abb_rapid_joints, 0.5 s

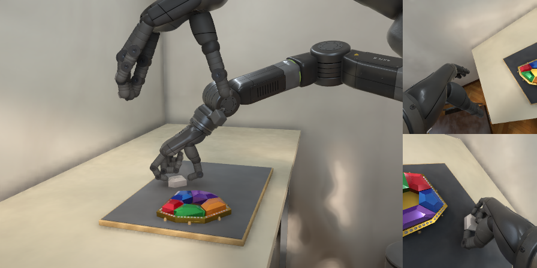R joints 121 48 -121 83 88 -40 27, 662 -290 20, 0 0 -100, 98 22 0, 29, tips 16 17 107, 16 77 107, 6 44 74, -10 40 66, -22 39 59. L joints 123 23 -74 85 73 -98 59, 585 68 277, 0 0 -100, -100 0 0, 96, tips 15 12 123, 21 -106 124, 4 -106 125, -13 -107 122, -28 -104 102. Torso joints 146. Camera 493 525 321, 13 -97 -22, -99 -13 -1
T_ROB_R: MoveAbsJ [120.5,48.2,-120.8,83.2,87.6,-39.9,26.8], vmax, fine, tool0;
T_ROB_R: g_MoveTo 28.8;
T_ROB_R: Set_thumb [15.8,16.7,106.7];
T_ROB_R: Set_index [16.0,77.1,107.1];
T_ROB_R: Set_middle [6.3,43.8,74.2];
T_ROB_R: Set_ring [-9.9,40.1,66.1];
T_ROB_R: Set_little [-21.7,39.4,59.1];
T_ROB_L: MoveAbsJ [122.6,22.7,-73.7,85.1,73.4,-97.9,59.0], vmax, fine, tool0;
T_ROB_L: g_MoveTo 96.0;
T_ROB_L: Set_thumb [15.1,12.0,123.1];
T_ROB_L: Set_index [21.1,-105.7,124.2];
T_ROB_L: Set_middle [4.0,-106.2,125.3];
T_ROB_L: Set_ring [-12.5,-106.9,121.5];
T_ROB_L: Set_little [-28.1,-104.4,102.2];
Set_torso [146.3];

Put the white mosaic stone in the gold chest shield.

T_ROB_R: MoveAbsJ [120.5,48.2,-120.8,83.2,87.6,-39.8,26.8], vmax, fine, tool0;
T_ROB_R: g_MoveTo 16.2;
T_ROB_R: Set_thumb [16.6,24.5,106.3];
T_ROB_R: Set_index [16.9,71.1,107.2];
T_ROB_R: Set_middle [6.3,43.1,74.3];
T_ROB_R: Set_ring [-9.9,40.1,66.2];
T_ROB_R: Set_little [-21.4,39.4,58.5];
T_ROB_L: MoveAbsJ [122.6,22.7,-73.7,85.0,73.3,-97.9,59.0], vmax, fine, tool0;
